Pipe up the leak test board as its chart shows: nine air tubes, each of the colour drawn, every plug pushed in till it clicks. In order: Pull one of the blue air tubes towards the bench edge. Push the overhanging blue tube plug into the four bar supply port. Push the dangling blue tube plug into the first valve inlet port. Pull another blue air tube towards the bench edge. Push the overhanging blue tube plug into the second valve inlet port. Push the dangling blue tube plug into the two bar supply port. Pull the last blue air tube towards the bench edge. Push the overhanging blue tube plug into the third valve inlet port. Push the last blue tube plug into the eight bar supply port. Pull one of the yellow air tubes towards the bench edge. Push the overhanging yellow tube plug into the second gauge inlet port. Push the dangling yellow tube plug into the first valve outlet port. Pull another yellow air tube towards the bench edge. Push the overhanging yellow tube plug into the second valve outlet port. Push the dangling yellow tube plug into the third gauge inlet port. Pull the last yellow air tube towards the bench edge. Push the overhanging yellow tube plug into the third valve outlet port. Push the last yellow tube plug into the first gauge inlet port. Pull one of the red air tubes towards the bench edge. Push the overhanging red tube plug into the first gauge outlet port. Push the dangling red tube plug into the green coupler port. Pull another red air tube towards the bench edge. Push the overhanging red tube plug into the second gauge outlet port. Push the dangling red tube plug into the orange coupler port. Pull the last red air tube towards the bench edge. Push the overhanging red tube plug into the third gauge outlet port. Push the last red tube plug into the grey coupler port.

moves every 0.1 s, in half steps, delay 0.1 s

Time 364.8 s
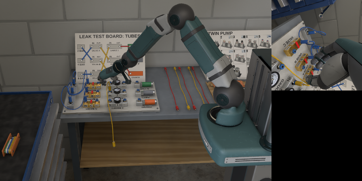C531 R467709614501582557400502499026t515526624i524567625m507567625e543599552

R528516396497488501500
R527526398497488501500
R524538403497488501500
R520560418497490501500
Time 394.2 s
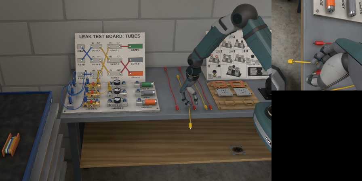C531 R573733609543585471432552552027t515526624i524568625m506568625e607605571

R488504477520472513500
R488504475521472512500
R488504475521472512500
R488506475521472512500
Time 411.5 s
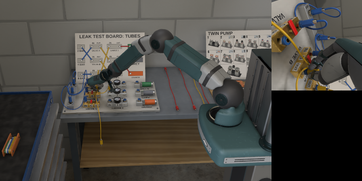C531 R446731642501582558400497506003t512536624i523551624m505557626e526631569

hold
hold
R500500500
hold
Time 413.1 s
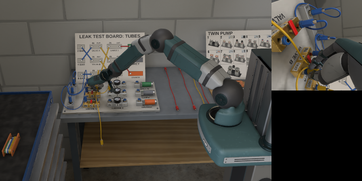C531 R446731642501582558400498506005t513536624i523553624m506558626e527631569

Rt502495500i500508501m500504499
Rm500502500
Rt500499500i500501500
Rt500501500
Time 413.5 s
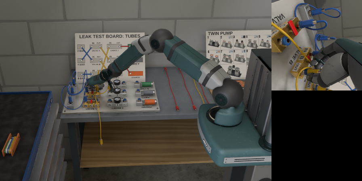C531 R446731642501582558400498506018t515530624i524563625m506563625e527631569

Rm500499500
Rt500501500
hold
hold
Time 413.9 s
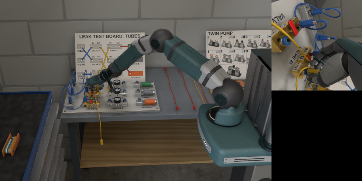C531 R446731642501582558400498506017t515531624i524563625m506563625e527631569

Ri500499500
R499494497t500495500i500505500m500505500
R499482490500498500500i500506500m500506500
R498468483t500496500i500505500m500504500
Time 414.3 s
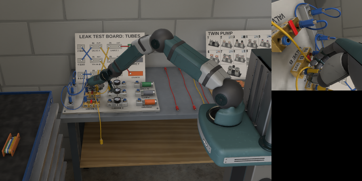C531 R446731641501582558400498506021t515529624i524565625m506565625e527629568

R498456478500498500500i500501500
R498444474498496499500
R499430472
R504426456498496499500
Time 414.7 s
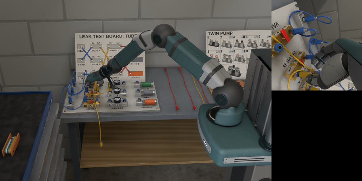C531 R446723637500582558400498504026t515526624i524568625m506568625e528623566

R513436432498494499500
R518458409498490499500
R525482397496490498500
R527502394496490498500
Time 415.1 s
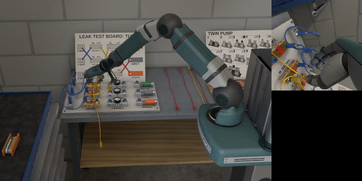C531 R448710624498582557400498499026t515526624i524567625m506568625e533610557

R528510392496488498500
R526518391496488498500
R527526394496488498500
R524546403496488498500
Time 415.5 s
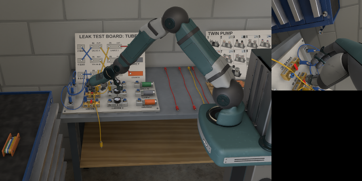C531 R454712600493583555400499490026t515526624i524567625m506568625e537600547

R521566416496490498500
R515586435496492498500
R510600457
R504608477498498499500
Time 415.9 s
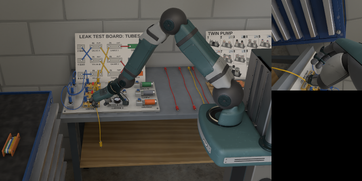C531 R458723586491584553401499484026t515526624i524567625m506568625e533603545

R501612489
R498612495
R499610497
R499598497
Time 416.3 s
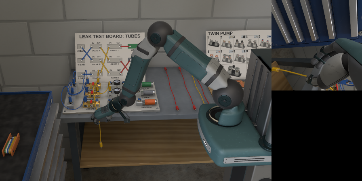C531 R458746583491585552401500483026t515526624i524567625m506567625e521618549

R501576498
R499546497
hold
R498504499
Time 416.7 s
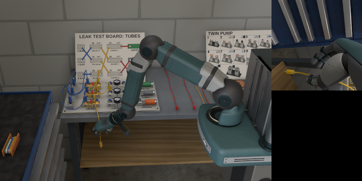C531 R458762583491585552401500483026t515526624i524567625m506567625e515632552

R500500500
hold
R498508499
R495522502503498499500
R491542504
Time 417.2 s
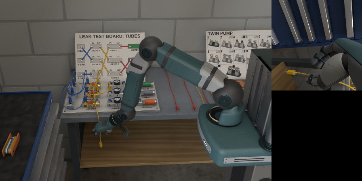C531 R458763583491585552401500483026t515526624i524567625m506568625e515633552

R487562507503496499500
R484570512503498499500
R488568518503500499500
R492556523
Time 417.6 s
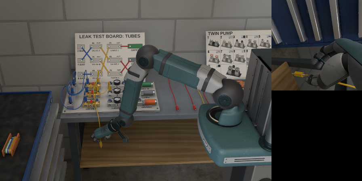C531 R455776585490584554402501481026t515526624i524567625m506568625e511647554

R495542522500502500500
R497532519500504500500
R498526517
R498520512
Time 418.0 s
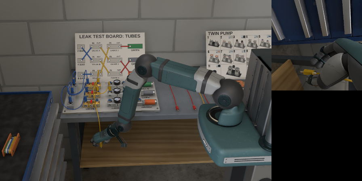C531 R454785589492584554401501483026t515526624i524567625m506568625e511655557

hold
hold
hold
hold
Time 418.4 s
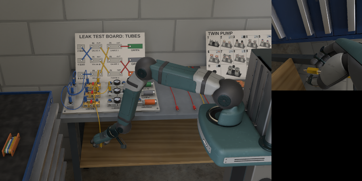C531 R454787590492583555401501484026t515526624i524567625m506567625e511657557

R499500502503498499500
R499500502504496497500t500505500i500496500m500495500
R500500500504496497500
Ri500496500m500495500
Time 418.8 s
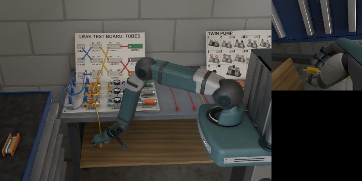C531 R454787591492583556402503482022t515528624i524566625m506565625e511657557

Rt500504500i500496500m500495500
Rt500503500i500496500m500495500
Rt500504500i500496500m500495500
Rt500504500i500495500m500495500
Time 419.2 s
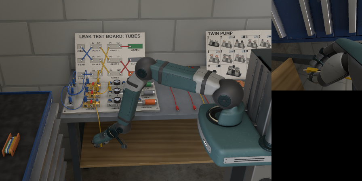C531 R454787591492582556402503481012t515533624i524561625m506559625e511657557

Rt500499500i500495500m500499500
Ri500495500
Ri500495500m500501499
Ri500495500
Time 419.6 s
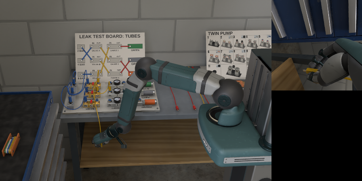C531 R454787591492582556402503481010t515532624i524555626m506558625e511657557

Rt500504499i499499499m500498499
Rt500509498i499498499m500495499
Ri499499499
Rt500508498i499498499
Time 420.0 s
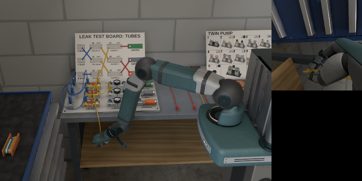C531 R454787591492582556402503481006t516534624i524553625m507557625e511657557

Rt500508498i499497499m499495498
Ri499496498m499494497
Rt500509497
Rm500494497
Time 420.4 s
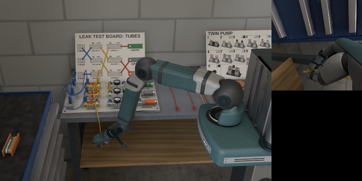C531 R454787591492582556402503481005t516535624i523552624m506557625e511657557

R498496499t500510497i500498499
R500480491500498500500m500493497
R502460480
R504436472500496500500t500510497
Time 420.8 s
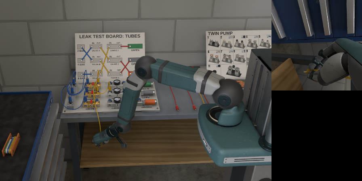C531 R454784589491582556402503480004t516535624i523551624m507557625e511655556

R504418472500496500500
R502402483t500512497i499497500m499492497
R504394493497502501500t500512496i499497499
R504388500
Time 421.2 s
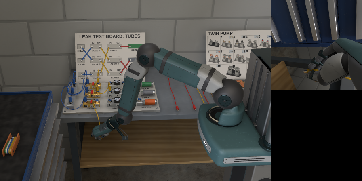C531 R455764585490583555402502479004t516536624i523551625m506557625e514635552

R505386503497504501500
R504384505496504500500
R503384506
R504384509498504499500
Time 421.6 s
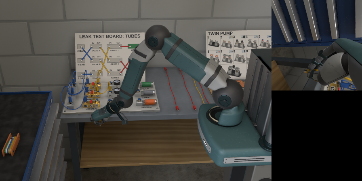C531 R455743585491584554402501481002t516536624i523550624m506557626e521620550

R505384512498504499500t498511497i500499500m500491496
R507386520496508500500
R511390534496510500500
R516402554496514500500
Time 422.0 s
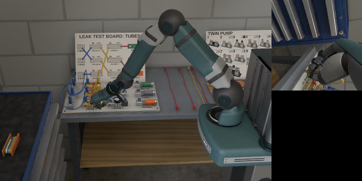C531 R457720587493585553401501485003t516536624i523550624m507557626e533603545

R518418574496518500500
R520446596495524502500
R523474607495524502500
R523502599497522501500
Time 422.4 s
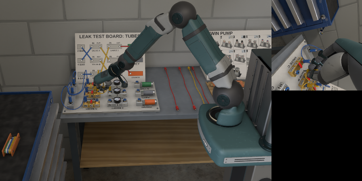C531 R461705603499587550400500498003t516536624i523550624m507557626e542596546

R520520584497518501500t498511496i500501500m499490495
R516538557499512502500
R510550535499508502500
R505558516
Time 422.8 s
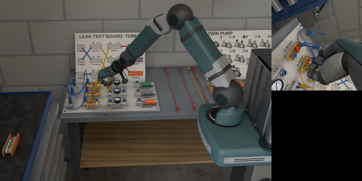C531 R464711618504588548400499510003t516536624i523551624m506557626e541600553

R501560507
R502556501
R502548501
R500530500
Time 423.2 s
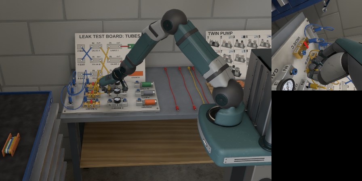C531 R464722619505588548401499511003t516536624i523551624m506557626e537607558

hold
hold
R501498498
hold
R501504498499498497500t497511496m499490494
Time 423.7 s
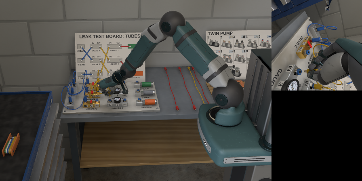C531 R464725619504588548401499511003t516536624i523551624m506557626e535609559

R504514497498498495500
R504518497497498494500
R503516499
R500510500
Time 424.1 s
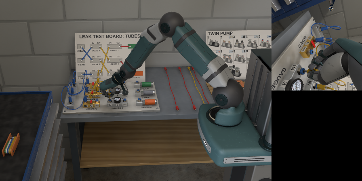C531 R465727619507588547400503510003t516536624i523551624m505557625e534610560

R499504502
R497502505
R496502507
R497502505500500500500
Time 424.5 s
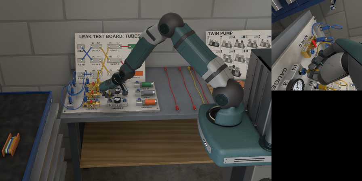C531 R465728619507588547401503510003t515536624i523551624m505556624e534611560

R498504504
R500508500
R502510496
R503510495
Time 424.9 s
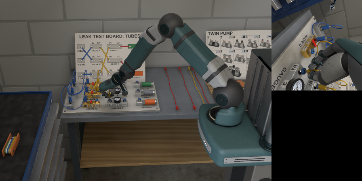C531 R465729619507588547401503510003t514535624i523551624m505557624e534612561

hold
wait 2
Rt498513495
R500506500t499521492i499496499m500486494
R499506502t500526488i498493497m500484491
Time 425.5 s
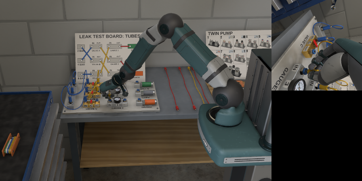C531 R465729619507588547400503510003t514536624i523551624m505557624e533612561

R499506502m499483491
R499506502t501526488i499495498
R500508500
R502512501
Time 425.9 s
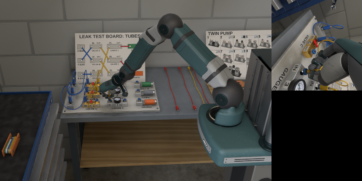C531 R465730619507588547400503510002t514536624i523549624m509557625e533612561

R502516501
R502518501i499497499
R504520500
R504524500
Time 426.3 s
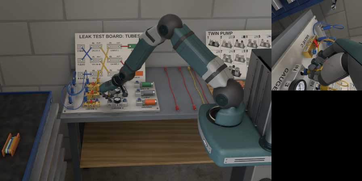C531 R464730619506588547400502510002t513536624i523548623m510557625e533613561

R504526500t504527488i499498499m495482490
R504526502
R504522502t506527489i497492496m496486494
hold
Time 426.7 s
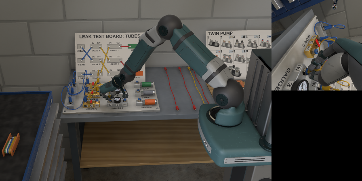C531 R465732619506588548400502510002t513536623i523549624m510557624e532614561

hold
hold
R498502504500500500500
hold
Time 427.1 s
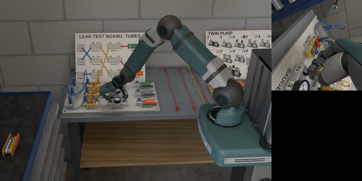C531 R465732619506588547400502510002t512536623i522549624m507558625e532614561

R498504504
hold
hold
R499500502
hold
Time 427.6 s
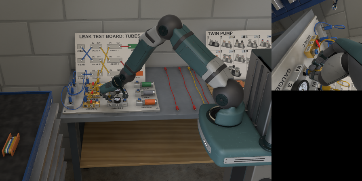C531 R465732619506588547400502510002t512536624i522549624m508558625e533613561

R499502502
hold
R500500500
hold
Rt505526489m498484492
hold
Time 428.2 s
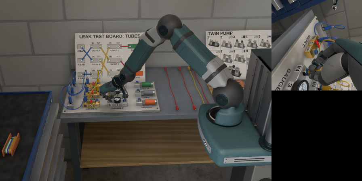C531 R465732619506588547400502510002t512536624i522549624m508558625e533613561

Rt503519493i499494497m498489495
Rt501506499i500498500m498497499
Rt500499500i500502500m499501500
Rt500497500i500504500m500503500
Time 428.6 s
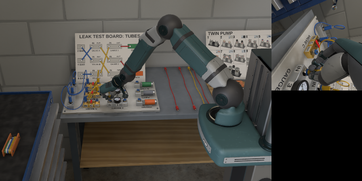C531 R465731619506588547400502509003t512535624i522548624m508558626e533613561

Rt500495499i501508500m500505499
Rt502495499i501513501m499505499
Rt503497500i501511502m499503500
Rt502500501m499500501
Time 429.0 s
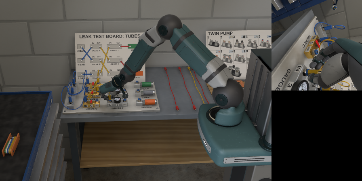C531 R465732619506588547400502509017t514530623i523560624m507564625e533613561

Rt501501501i501502501m500499500
Rm500499500
hold
Rt501500500
hold
Rt500496500i500505500m500504500
R500494496498500499500
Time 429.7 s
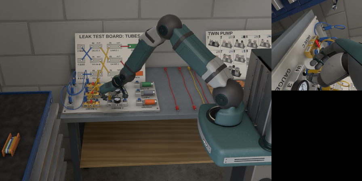C531 R465732619506588547400502509017t515531624i524562625m507563625e533613561

R500484491499498497500t500496500
R502466485
R499452481500496500500
R497438480
